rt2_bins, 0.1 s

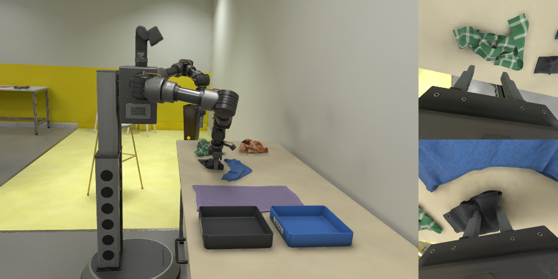R 453 -64 843, 3 34 -94, -6 -94 -34, 34. L 412 330 993, 0 0 -100, 0 -100 0, 60. Base. Camera 139 -1819 1385, 15 96 -22, 99 -14 5

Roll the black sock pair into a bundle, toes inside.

0 128 128 128 128 128 128 190 128 128 128 128 128 128 117 128 128 128
